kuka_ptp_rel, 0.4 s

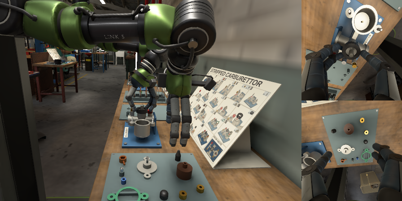R joints 14 4 89 40 -101 81, 481 -248 147, 0 0 -100, 0 -100 0, 99, tips 0 -59 145, 12 57 147, -12 57 147. L joints -24 9 76 30 -113 50, 408 17 105, 0 0 -100, -93 -36 0, 44, tips 0 30 144, 12 -35 147, -12 -27 145. Torso joints 826. Base. Camera 388 -640 331, 8 96 -28, 100 -7 6

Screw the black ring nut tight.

R: PTP_REL {A1 -0.55, A2 0.20, A3 -0.55, A4 0.01, A5 0.63, A6 0.19}
R: GRIP(75.8)
R: SET_thumb({thumb_x 0.0, thumb_y 12.6, thumb_z 0.0})
R: SET_index({index_x 0.0, index_y -12.5, index_z 0.6})
R: SET_middle({middle_x 0.0, middle_y -12.5, middle_z 0.6})
L: PTP_REL {A1 0.55, A2 -1.88, A3 4.00, A4 -0.66, A5 -0.37, A6 1.69}
L: GRIP(52.9)
L: SET_thumb({thumb_x 0.0, thumb_y 3.2, thumb_z 0.5})
L: SET_index({index_x 0.0, index_y 1.4, index_z -0.5})
L: SET_middle({middle_x 0.0, middle_y -5.6, middle_z 1.6})
